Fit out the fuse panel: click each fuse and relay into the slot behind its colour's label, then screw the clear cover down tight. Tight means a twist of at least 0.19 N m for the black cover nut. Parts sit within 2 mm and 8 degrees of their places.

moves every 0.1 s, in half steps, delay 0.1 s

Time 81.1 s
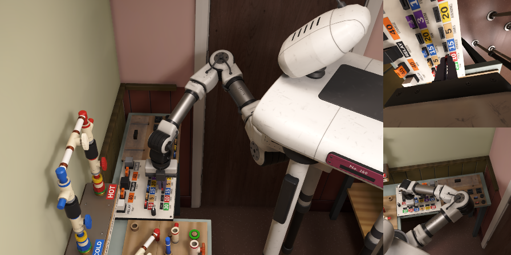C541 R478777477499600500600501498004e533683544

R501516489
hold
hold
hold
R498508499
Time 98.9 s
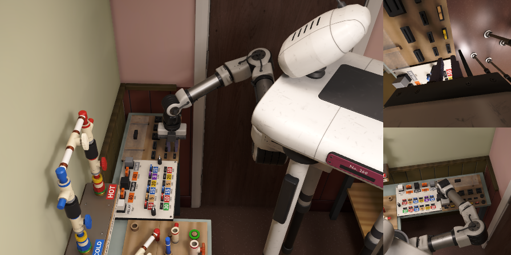C541 R486777532499600499600501498018e568685551

R508516555
R504516530
R502510513
hold
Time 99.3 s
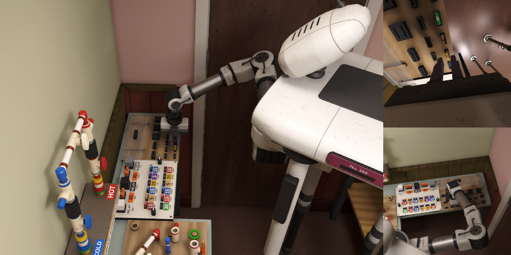C541 R488780542499600499600501498018e572688552

hold
hold
R500514500
R500528500500500500493
R500530500
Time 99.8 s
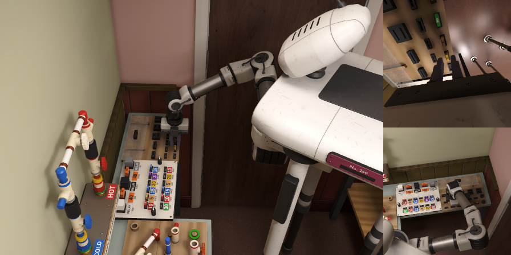C541 R488782543499600500600501498018e572689552

R500522500
hold
R499504497
hold
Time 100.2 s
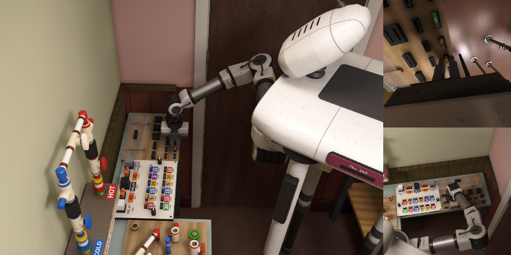C541 R488786543499600500600501498011e571691552

R500500500500500500489
hold
hold
hold
R500494500
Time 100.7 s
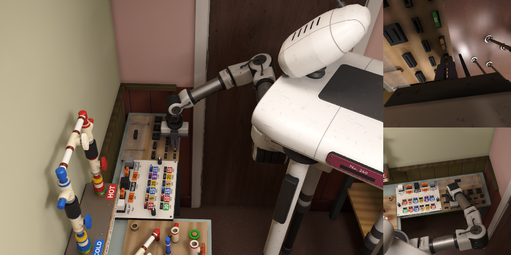C541 R488786543499600500600501498004e571691552

R500482500
R497466494
R490448481
R482442460
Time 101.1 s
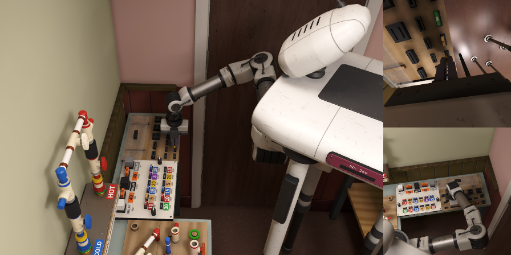C541 R487781542499600500600501498004e571689552

R468444436
R460454417
R454466407
R452480402
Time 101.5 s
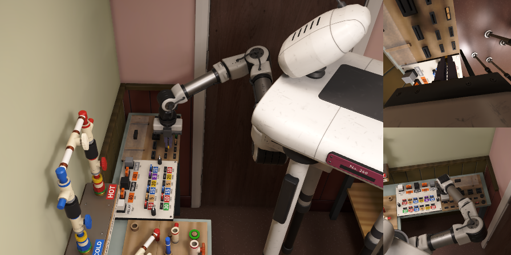C541 R481770528499600500600501498004e565683550

R452492399
R452504402
R451514403
R456528411
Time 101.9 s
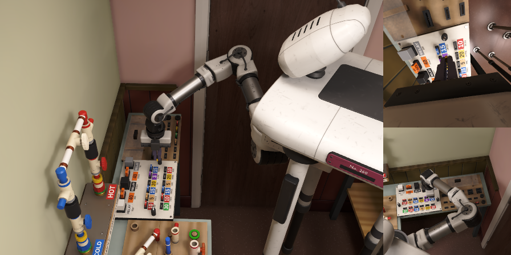C541 R471769507499600500600501498004e549681548

R465542427
R477546452
R488538477
R495526493
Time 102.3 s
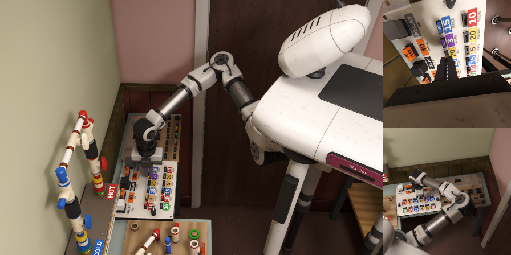C541 R464778494500600499600500498004e533685544

hold
hold
R502500501
hold
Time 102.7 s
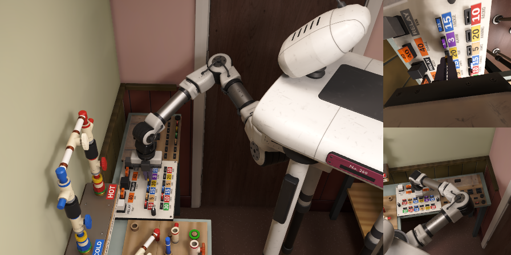C541 R464780493499600499600501498004e532687544

R500504500
R500512500
R501520498
R501526498
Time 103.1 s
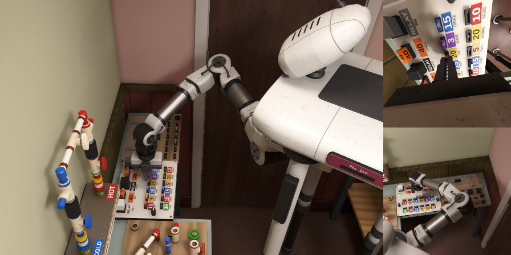C541 R464781493499600499600501498004e531688544

R500528500
R500536500
R499540502
R500538500
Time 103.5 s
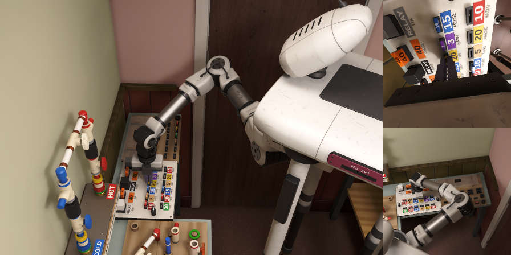C541 R464784493499600499600501498004e530690544

R500528500
R500512500
R500502500500500500510
R500500500500500500508
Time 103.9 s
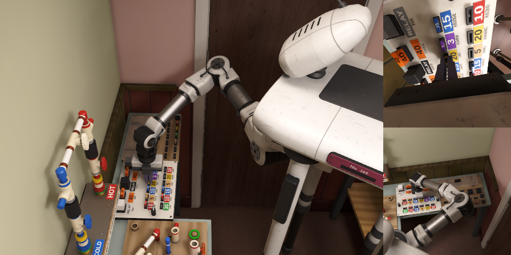C541 R464784493499600499600501498004e530690544

hold
hold
hold
hold
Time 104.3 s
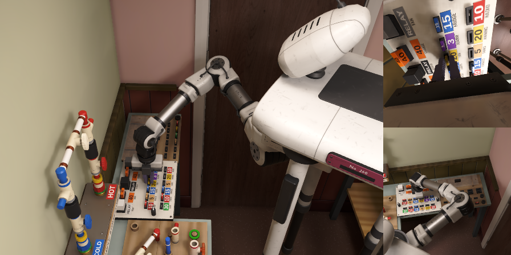C541 R464784493499600499600501498012e531690544

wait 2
R500488500
R501476503
R503462511e517484503
R509456521500500500506e530480508
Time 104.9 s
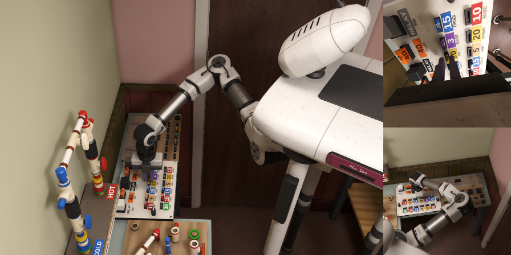C541 R464781493499600499600501498012e531688544

R518456545e549480514
R528462569e566478517
R536474587
R539484593
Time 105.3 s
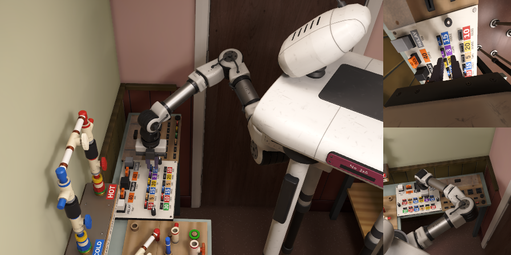C541 R468772504499600500600501498018e541684547

R540494596
R539500598
R539508598
R539512598
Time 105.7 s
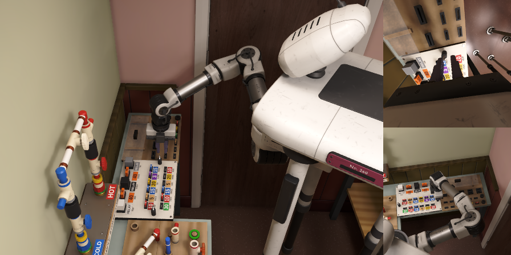C541 R476771524499600499600501498018e557682550

R540518596
R536522594
R533528583
R529532570
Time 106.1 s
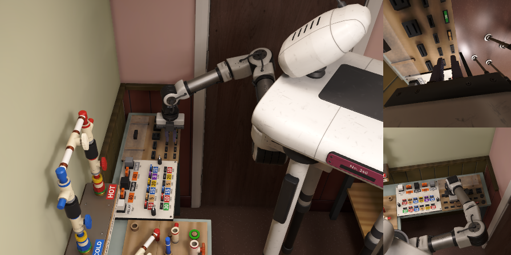C541 R484775544499600499600501498018e569685551

R519528548
R509524526
R502514508
hold
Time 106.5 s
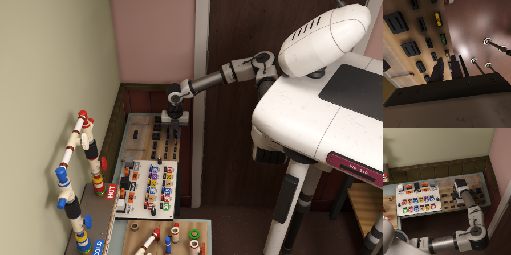C541 R488781553499600499600501498018e573689552

hold
hold
R500514500
R500526500500500500493
R500528500
